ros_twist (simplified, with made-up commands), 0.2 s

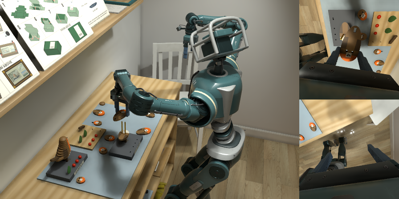R 287 -302 1187, 0 0 -100, 0 -100 0, 110. L 424 257 1045, 0 0 -100, 100 -7 0, 53. Base. Camera -300 1431 1979, 37 -76 -53, -89 -45 2

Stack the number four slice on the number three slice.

right_twist: {linear: {x: 0.000, y: 0.000, z: 0.000}, angular: {x: 0.00, y: 0.00, z: 0.00}}
right_gripper: {position: 0.110}
left_twist: {linear: {x: -0.065, y: 0.084, z: 0.001}, angular: {x: -0.01, y: -0.01, z: 0.79}}
left_gripper: {position: 0.043}
cmd_vel: {linear: {x: 0.000, y: 0.000}, angular: {z: 0.00}}
